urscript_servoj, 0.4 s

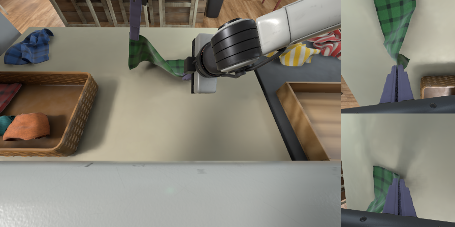R joints 121 26 -122 126 -119 56 18, 479 -55 808, 58 17 -80, -81 1 -59, 2. L joints 120 10 -108 73 107 -98 -32, 528 102 924, 13 28 -95, -99 0 -14, 2. Torso joints 193. Base. Head 0 60. Camera 137 0 1145, 50 0 -87, 0 -100 0
servoj([2.1084, 0.4610, -2.1287, 2.1950, -2.0724, 0.9859, 0.3160]) # right
rq_move(250) # right
servoj([2.0994, 0.1714, -1.8821, 1.2710, 1.8616, -1.7109, -0.5576]) # left
rq_move(250) # left
set_torso([0.193])
set_base([0.000, 0.000, 0.0000])
set_head([-0.0001, 1.0460])

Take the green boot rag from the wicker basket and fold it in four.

servoj([2.2087, 0.5119, -2.0737, 2.1274, -1.6679, 0.9579, 0.0324]) # right
rq_move(255) # right
servoj([2.1401, 0.2780, -1.8641, 1.4322, 1.8988, -1.7188, -0.5054]) # left
rq_move(255) # left
